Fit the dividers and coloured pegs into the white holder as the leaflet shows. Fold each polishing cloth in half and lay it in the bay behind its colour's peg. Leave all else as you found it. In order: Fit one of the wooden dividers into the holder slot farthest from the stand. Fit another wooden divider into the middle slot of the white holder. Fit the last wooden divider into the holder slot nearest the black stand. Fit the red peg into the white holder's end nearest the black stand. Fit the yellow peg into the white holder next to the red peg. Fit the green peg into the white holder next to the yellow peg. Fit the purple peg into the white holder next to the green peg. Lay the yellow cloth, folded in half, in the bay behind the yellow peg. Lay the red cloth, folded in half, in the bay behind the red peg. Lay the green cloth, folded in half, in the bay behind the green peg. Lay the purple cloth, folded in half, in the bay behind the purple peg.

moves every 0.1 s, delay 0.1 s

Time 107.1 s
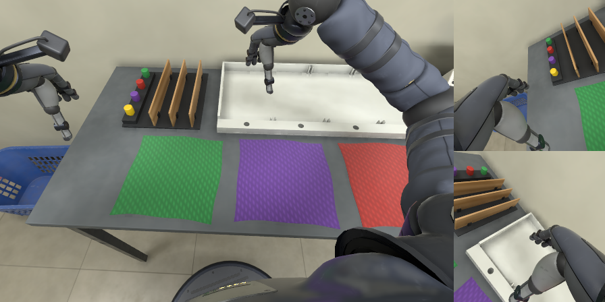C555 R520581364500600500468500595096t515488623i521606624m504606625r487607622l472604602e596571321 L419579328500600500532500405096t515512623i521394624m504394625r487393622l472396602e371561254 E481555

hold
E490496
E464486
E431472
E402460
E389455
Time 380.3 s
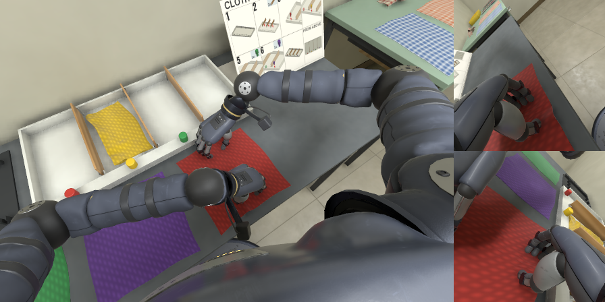C560 R492643333498600498416497446035t515523624i521573625m504574625r487574622l472576609e585578328 L514644297502600501416503445035t515477624i521427625m504426626r487426622l473424609e414605269 E478560

Rm500499500 Lt500503501
Rt500497501
Rt500496501 Lt500504501
Lt500504500
Rt500498500i500498499r500497500l501497500 Lt500501500i500501500m500501500r500503500l500503500
R501502500501500499500t500504499i500495499m500499500r500493500l501493500 Lt500495499i500503499m500502499r500506500l500506500
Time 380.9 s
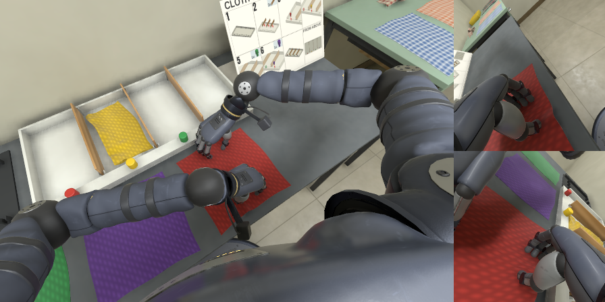C560 R492643333498600498416497446034t515523624i521573626m504572625r487573622l472575609e585578329 L515644297502600501416503445034t515477624i521428625m504428625r487427622l473426609e414605269 E478560

Rt500502500i500496500m500497500r500497500l500497500 L499501500499500501500t501489498i500506499m500503499
R500501500t500506499i500497500m500498500r500496500l500496500 Lt502475493i499512497m500507498
Rt502519495i500491498m500495499 L501501501t504465486i499518495m500510497r500502500
Rt500503500i500497500m500499500r500497500l500497500 Lt503475490r500503500l500502500
Rt501510497i500493498m500496499r500496500l500496500 Lt498520506i501492503m500497502r500498500l500498500
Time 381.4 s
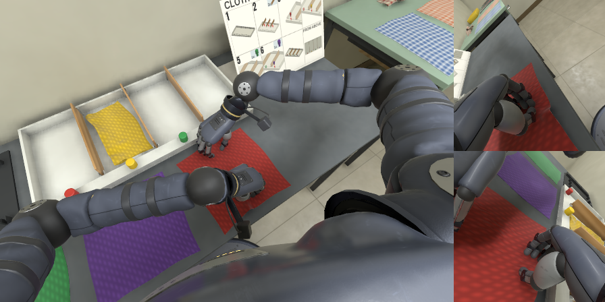C560 R492644332499600499416499446017t516534622i521564624m504569625r487567622l472569609e585578328 L514644296501600501416501445000t517451616i520442622m504436623r487433622l473431610e414605269 E478560

Rt499489503i500505501m500500501r500503500l500502500 Lt497529509i501488504m500494503
Rt499494502i500503501m500498501r500502500l500501500 Li501490504m500496503r500499500l500499500
Rt499497501i500501501m500501500r500497500l500497500 Lt499509502i500495501
Rt500507498i500495499m500499499 Li500498500m500501500
Rt501509498i500493499m500498499r500495500l500495500
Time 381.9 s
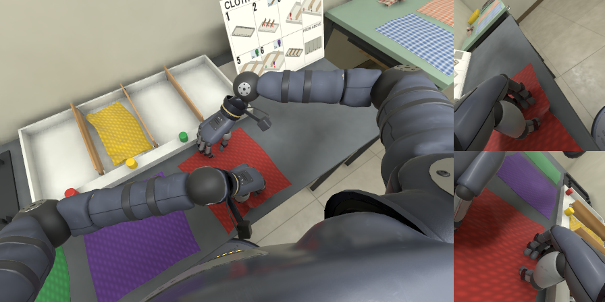C560 R492644332498600499416498446020t515530624i521565625m504567625r487565622l472566610e585578329 L515644297501600501416502445025t515474624i521433626m504433626r487433622l472431610e415605269 E478560

Rt500505499i500497499m500499500 Li500500501
Rt499492502i500505501m500500501r500505500l500505500 Li500501500
hold
L499501500t501500500i500501499
R500497500t500494501 L499498500
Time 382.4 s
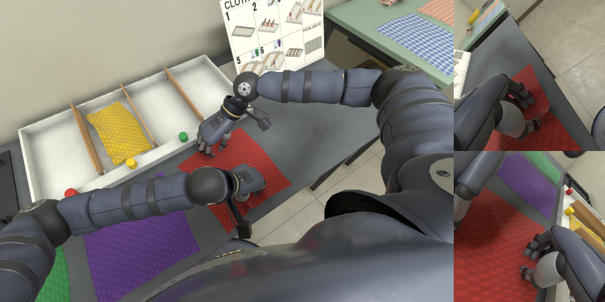C560 R492644332498600499416498446020t515531623i521565625m504566625r487566622l472568610e585578328 L515644297501600501416501445025t515474624i521433626m504433625r487433622l472431610e415605269 E478560

R500494501t500491501i500504500m500504500r500504500l500504500 L500495500t501505500i500496500m500496500r500495500l500496500
R499494501t500492501i500506500m500506500r500505500l500506500 L502494500t500506500i500494500m500495500r500494500l500495500
R499496500t500496500i500503500m500504500r500503500l500504500 L504495501t500504500i500496500r500496500
R499497500t500492500i500509500m500509500r500508500l500508500 L505497502t500507500i500492500m500492500r500492500l500492500
Rt500498500i500503500m500503500r500503500l500503500 L505499502t500503500i500496500m500496500r500496500l500496500
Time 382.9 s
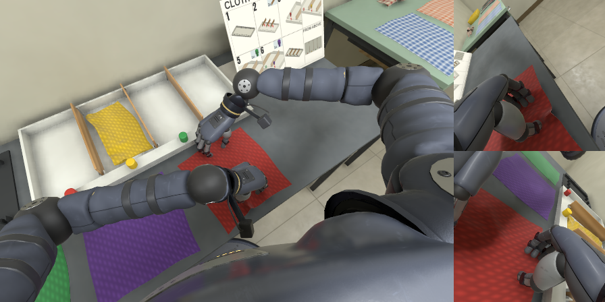C560 R492641333499600499416498446034t515522625i521571625m504571625r487571622l472574610e585577329 L516641297501600501416501445035t515479624i521429625m504429625r487428622l472426610e415605270 E478560

R499500501t500490500i500511500m500510500r500511500l501508500 L504500502t500510500i500489500m500489500r500489500l500490500
R500501500t500498500i500502500m500502500r500503500l501503500 L503501502t500503500i500498500m500498500r500498500l500498499
R500502500t500491500i500508500m500508500r500509500l501508500 L502502501t500508500i500492500m500492500r500492500l500492499
R500502500i500505500 L501502500
R500502500m500505500l500505499 L500502500l501497500
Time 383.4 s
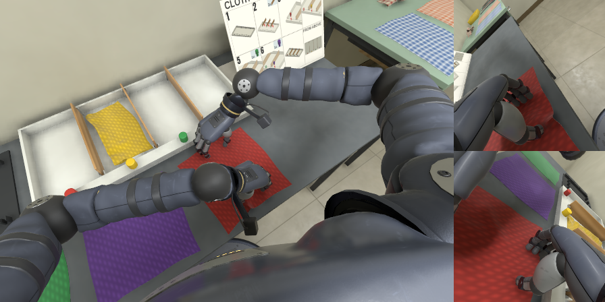C560 R492642333498600499416498446053t514513625i521581625m504581625r487582622l473584610e585577329 L517642298501600501416501445053t515487625i521419625m504419626r487418622l472416609e417605271 E478560

Ll500499500
hold
Ll500499500
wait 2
R499503499 L500502500
R499505498 L500504499
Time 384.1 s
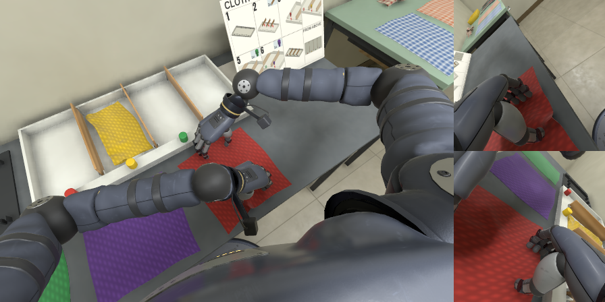C560 R492642333498600499416498446060t514509625i521584625m504584625r487585622l473587609e585577329 L517642298501600501416501445060t515491625i521416625m504416625r487415622l473413609e417605271 E478560

R499505498 L499505499
R500503499
Rt501501500 L500502500
hold
hold
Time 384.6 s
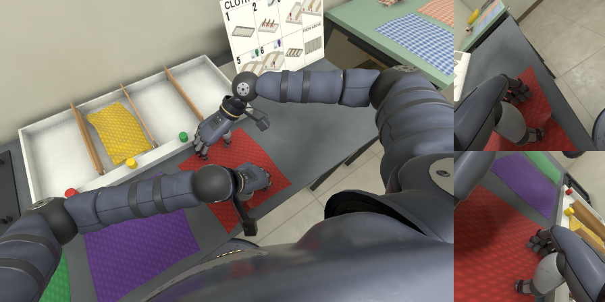C560 R491644332499600500416499446061t514508625i521584625m504584625r487585622l473587609e584578329 L517644298501600501416501445060t515491624i521416625m504416625r487415622l473413609e417606271 E478560

Rt501505500i500496500m500496500r500496500l500495500 Lt500496500i500504500m500504500r500504500l500505500
Ri500495500m500495500r500495500l500494500 Lt500495500i500505500m500505500r500505500
Ri500495500m500495500l500494500 Li500505500m500505500l500505500
Ri500495500m500495500r500495500l500494500 Li500505500m500505500r500505500l500505500
Ri500495500m500495500r500495500l500494500 Li500505500m500505500r500505500l500505500
Ri500495500m500495500r500495500l500494500 Lt500495500i500505500m500505500r500505500l500505500
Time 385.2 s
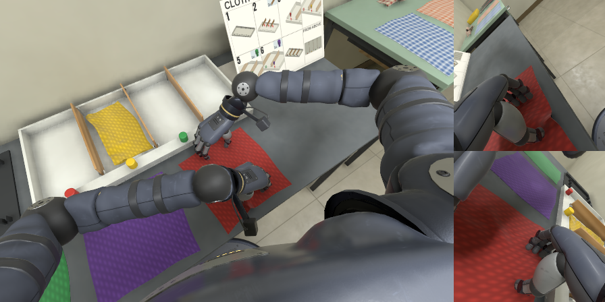C560 R491644333499600500416499446056t514509624i521579625m504580626r487580622l473580609e584578329 L517644298501600501416501445055t515491624i521421625m504419626r487420622l473419609e417606271 E478560

Rt501500500i500495500m500494500r500494500l500494500 Lt500499500i500505500m500505500r500505500l500505500
Ri500495500m500494500r500494500l500494500 Li500505500m500506500r500506500l500505500
Ri500495500m500494500r500494500l500495500 Li500505500r500506500l500505500
Ri500495500m500494499r500494500l500495500 Lt500499500i500505500m500506500r500506500l500505500
R501503501i500495500m500494499r500494500l500495500 Li500505500m500506500r500506500l500505500
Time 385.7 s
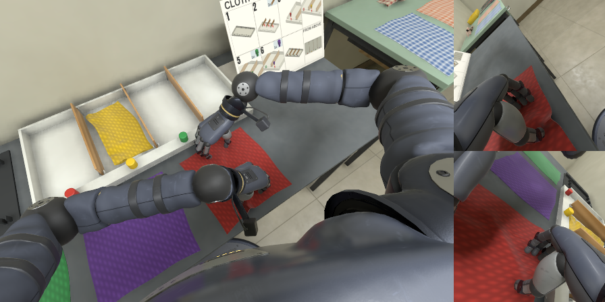C560 R491643332498600499416498446050t514508624i521571625m504576626r487571622l473570609e584578329 L517644298501600501416501445049t515491624i521428625m504425626r487429622l472428609e418606271 E478560

Ri500495500m500494499r500494500l500495500 Li500505500m500506499r500506500l500505500
Ri500495500m500495500r500494500l500495500 L499502500500500500500i500505500m500507499r500506500l500505500
Ri500495500m500495500r500494500l500495500 Li500505500r500506500l500505500
Ri500494500m500495500r500494499l500496500 Li500505500m500505500r500506500l500505500
Ri500493500m500495500r500494499l500495500 Li500506500m500505500r500506500l500505500
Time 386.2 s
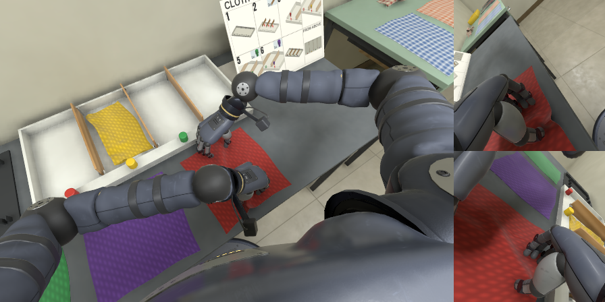C560 R491644333499600500416499446043t515508624i521565626m504568625r487562622l472563609e584578329 L517644298501600501416502445041t515490624i521435626m504433625r487438622l472435609e417606271 E478560

Ri500492499m500495500r500494500l500495500 Li500507499m500505500r500506500l500505500
Ri500497499m500495500r500495500l500495500 Li500508499m500505500r500506500l500505500
Rm500495500r500495500l500495500 Li500502499m500505500r500506500l500505500
Rm500495500r500494500l500495500 Lm500505500r500506499l500505500
Rm500495500r500495500l500495500 Lm500505500r500506499l501505500
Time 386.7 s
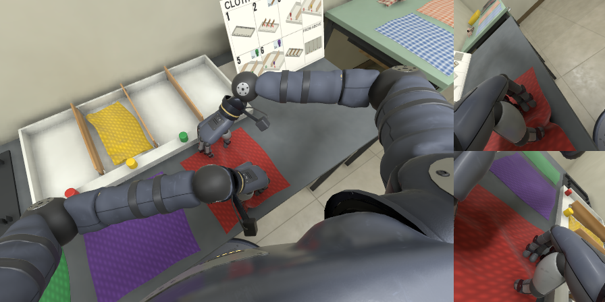C560 R491643332498600499416498446038t515508624i521563626m504560625r487553622l472555609e584578329 L517644298502600501416502445035t515490624i521439626m504440625r487447622l472443609e417606270 E478560

Rm500495500r500495500l501495500 Lm500505500l501505500
Rm500495500 Lm500505500l500505500
Rm500495500 Lm500505500
Rm500495500 Lm500506500l500502500
Rm500495500 Lm500506500
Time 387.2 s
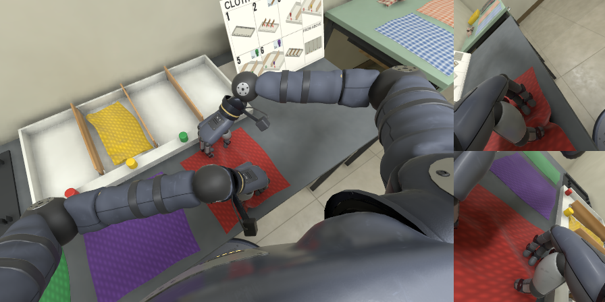C560 R491643332498600499416498446034t515509624i521563626m504552625r487547622l473549609e584578329 L517644298502600501416502445032t515490624i521439625m504446626r487453621l472450609e417606271 E478560

Rt500512500i500496499m500499500r500503500l500503500 Lt500487500i500502500m500502499r500496500l501496500
Rt501517499i500494498m500498498 Lt500481499i500505499m501503498r500497500l500497500
Rt501519498i500493498m501497498r500502500l500501500 Lt501481498i500506499m501503498r500498501l500498500
Rt501517498i500494499m501496498r500499500 Lt501485498i500506499m501505499r500502501l500502500
Rl500498500 L500502500i500505499m500504499r500503500l500503500
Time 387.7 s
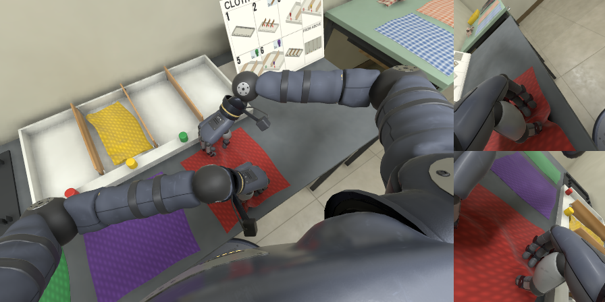C560 R491644333499600500416499446022t515516624i521557624m504549625r487549622l473551609e584578329 L517644298501600501416502445015t515477624i521443625m504451625r487450621l472448609e417606271 E478560

Rt501512499i500497500m500497500r500498500 Lt500493499i499505499m500504499
Lt500496499
Rt500510499i500497500m500497501 Lt500496500i500503500
Rt500511498i499496500m500498500 Li500503500
hold
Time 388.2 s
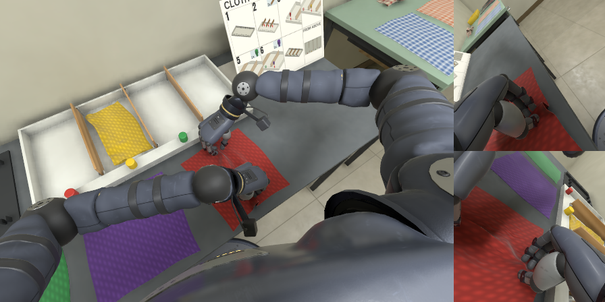C560 R491644333499600500416499446009t515525624i521552624m504545624r487547622l473549609e584578329 L517644298501600501416502445001t516467623i520448624m504454624r487453621l472451609e417606270 E478560

Rt501510498i500496499 Lt500496499i500503500
R499502499
Rt501506499 Lt500496499
Lt500495499i500502499
hold
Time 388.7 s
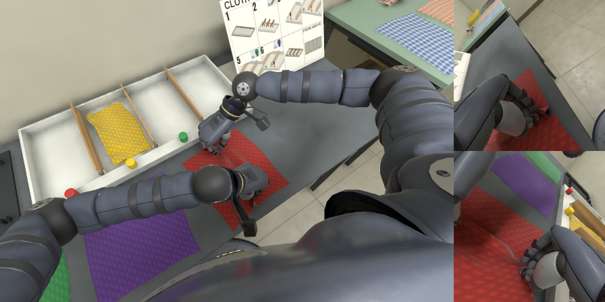C560 R491644333499600500416499446001t515530623i521548624m504544624r487547622l473549609e584578329 L517644298501600501416502445000t516467623i521451625m504454625r487453621l472451609e417606270 E478560

hold
Rt501506499
Rt501509498i499497499 Lt501492498i499504499m500503499
Rt501510497i499496499m500499499
R499501499t501510497 Lt501491497
Lt501490497i500505498
R500500500t501509498
Ri500496499
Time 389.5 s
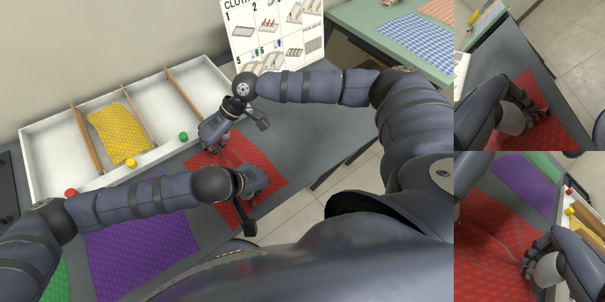C560 R491644332499600499416498446000t515532623i520547624m504545624r487547622l473549609e584578329 L517644298501600501416502445000t515466624i521452625m504454625r487453621l472451609e417606270 E478560

hold
Rt501509497i500495498
Rt501510497
Ri499495498
hold
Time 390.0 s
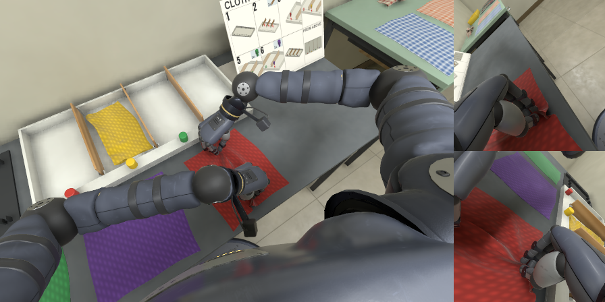C560 R491644332499600499416498446000t516533623i521548625m504545624r487547622l473549609e584578329 L517644298501600501416502445000t515466624i521452625m504454625r487453621l472451609e417606270 E478560

Li499504498
L500500501499500501500t500493499i500499500m500497500r500495501l500495500
L500498501499500502500t500499500i500491501m500489500r500488501l499490500
L501497502499500502500t500505501i500485501m500482500r500486500l499481501
L503496502499500502500t500504501i500488500m500487500r501492499l500491500
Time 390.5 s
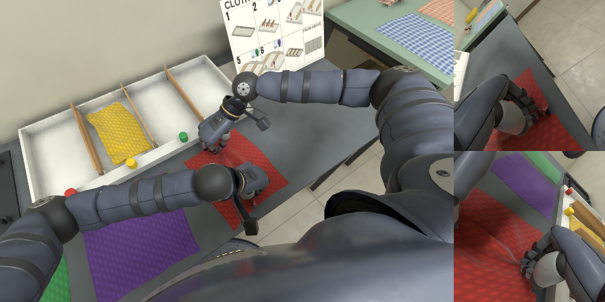C560 R491644332499600499416498446000t515533623i520548625m504545624r487547622l473549609e585578329 L517643298499600500416499445002t515464623i521447625m504448625r487446622l472445609e418605271 E478560

L503498502t500510501i500486500m500487500r501488499l500491500
L502499502t500504500i500495500m500495500r500493500l501496499
L502500501t500507500i500494500m500494500r500491500l501491500
Li500497500
L501502500r500497500
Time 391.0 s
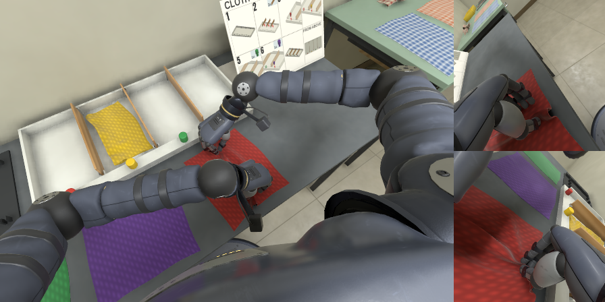C560 R491644332499600499416498446000t515533623i520548625m504545624r487547622l473549609e585578329 L518643299498600499416498445026t515474624i521432625m504432625r488432621l472430609e420604273 E478560

L500503500
hold
L500502500
hold
hold
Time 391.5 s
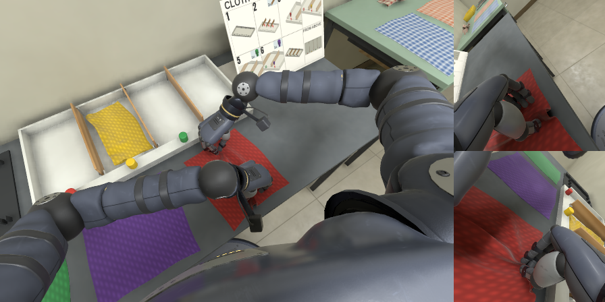C560 R491644332499600499416498446000t515533623i520548625m504545624r487547622l473549609e584578329 L519644299498600499416498445030t515476624i521431625m504431625r488430621l473427610e420605273 E478560

hold
Lt500495500i500503500m500504500r500504500l500503500
L499502500t500494500i500504500l500504500
Lm500504500r500504500
Lt500495500i500505500m500504500r500504500l500505500
L499502499t500496500i500505500m500504500r500504500l500505500
Lt500496500i500503500m500504500r500504500l500506500
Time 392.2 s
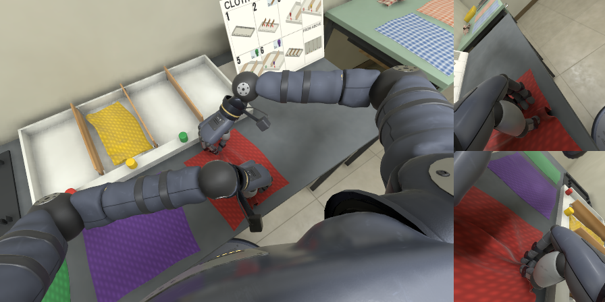C560 R491644332498600499416498446000t515533623i520548625m504545624r487547622l473549609e584578329 L519643299499600499416499445021t515470624i521432626m504436625r488435621l473433610e420605272 E478560

Lt500496500i500501499m500504500r500504500l500506500
Lt500496500m500504500r500504500l500506500
Lt500496500m500504500r500505500l500506500
Lt500495500i500501500m500505500r500505500l500506500
Lt500495500i501500500m500505500r500505500l500506499
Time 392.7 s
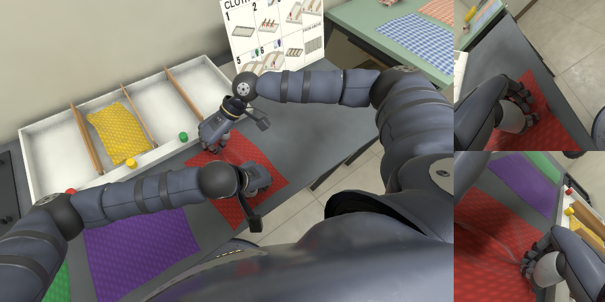C560 R491644332499600499416498446000t515533623i520548625m504545624r487547622l473549609e584578329 L519644299499600499416499445013t515465625i521431625m504442625r488442621l472442610e420605272 E478560

Lt500495500m500505500r500505500l500506499
Lt500494499m500505500r500505500l500506500
Lt500493499m500505500r500505500
Lt499492499m500505500r500505500
Lm500506500r500505500
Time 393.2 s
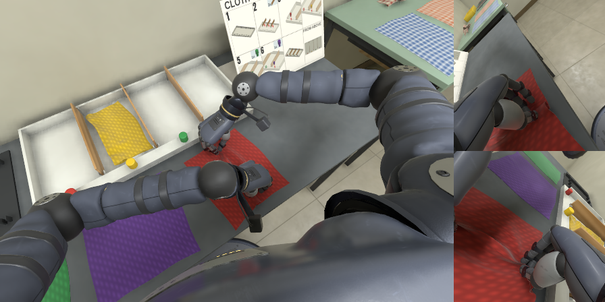C560 R491644332499600499416498446000t515533623i520548625m504545624r487547622l473549609e585578329 L518643299498600499416498445005t515460625i521430625m504448626r487449622l472450610e420605272 E478560

Lt500496498i500502500m501502499r500496500l500494500
Lt501491496i499505499m501504497r500495500
Lt501488495i499507498m501505497r500495500l500496500
Lt501488496i499507499r500499500
Li500506499
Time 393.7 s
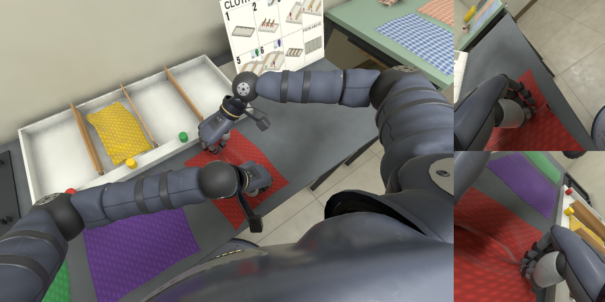C560 R491644332498600499416498446000t515533623i520548625m504545624r487547622l473549609e584578329 L519644299498600499416498445000t517450622i521434624m504451625r487447622l472445610e420605272 E478560

hold
Lt499496498
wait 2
L500498500t501486493i500509497m500505497
L500494500t502480489i499513496m501506496
L500491500t501490494i499510497m500501498r500498500l500498500e499494505
L501492501t499508501i499508499m500492501r500496500l500495500
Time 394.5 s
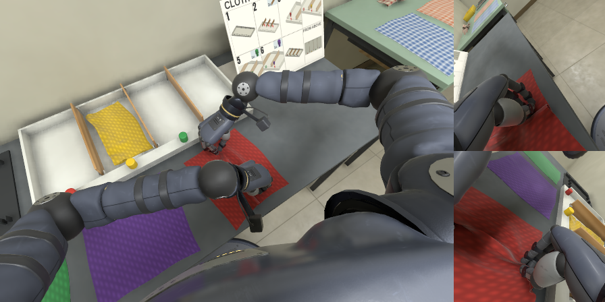C560 R491644332499600499416498446000t515533623i520548625m504545624r487547622l473549609e584578329 L518643298498600499416498445000t517444620i521436624m504456623r487447622l472446610e420605273 E478560

L502494501t498526504i500500501m499485502r500488500l500491500
L502496502t498520505i500505501m500489503r500495500l500495500
L502498502t498523504i500494501m500482503r500490500l500491500
L502500502t499508501i500499500m500492501r500498500l501496500
L503500502t500512500i500490500m500487501r500490500l500491500
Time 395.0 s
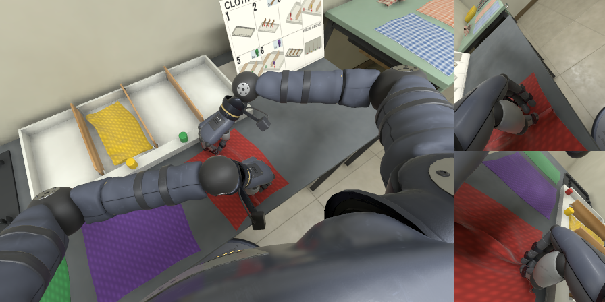C560 R491644332499600499416498446000t515533623i520548625m504545624r487547622l473549609e584578329 L519640299498600499416498445010t515466624i521439626m504442625r487438622l472438610e421603275 E478560

L503500502t500501500i500499500m500498500r500499500l500498500
L503500501t500509500i500492500m500491500r500491500l500491500
L502500501t500502500i500498500m500498500r500498500l500497500
L501501501t500511500i500490500m500490500r500489500l501489499
L500502500t500511500i500490500m500490500r500490500l500490499
